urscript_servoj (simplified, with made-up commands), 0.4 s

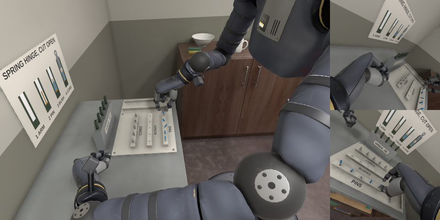R joints 7 28 -49 128 -16 -83 56, 413 -100 49, 17 0 -99, 99 -3 17, 3, tips 14 34 124, 16 61 126, 6 44 74, -10 40 66, -22 39 60. L joints 44 30 -51 46 135 -63 -26, 592 139 68, -37 -86 -34, -92 40 0, 0, tips 14 -39 123, 21 -48 125, 4 -49 125, -12 -51 122, -28 -53 110. Torso joints 790. Base. Camera 436 547 499, -4 -81 -58, -100 7 -3
right: servoj([0.1136, 0.4833, -0.8579, 2.2314, -0.2725, -1.4545, 0.9826])
right: rq_move(246)
right: set_thumb([0.014, 0.034, 0.124])
right: set_index([0.016, 0.061, 0.126])
right: set_middle([0.006, 0.044, 0.074])
right: set_ring([-0.010, 0.040, 0.066])
right: set_little([-0.022, 0.039, 0.060])
left: servoj([0.7637, 0.5242, -0.8882, 0.7962, 2.3613, -1.1056, -0.4554])
left: rq_move(255)
left: set_thumb([0.014, -0.039, 0.123])
left: set_index([0.021, -0.048, 0.125])
left: set_middle([0.004, -0.049, 0.125])
left: set_ring([-0.012, -0.051, 0.122])
left: set_little([-0.028, -0.053, 0.110])
set_torso([0.790])
set_base([0.000, 0.000, 0.0000])

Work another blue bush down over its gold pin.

right: servoj([0.0968, 0.4884, -0.8617, 2.1991, -0.2887, -1.4109, 0.9999])
right: set_index([0.015, 0.060, 0.126])
right: set_little([-0.021, 0.039, 0.060])
left: set_thumb([0.014, -0.042, 0.123])
left: set_index([0.022, -0.051, 0.125])
left: set_middle([0.004, -0.049, 0.124])
left: set_little([-0.027, -0.054, 0.110])
set_base([0.000, 0.000, -0.0002])
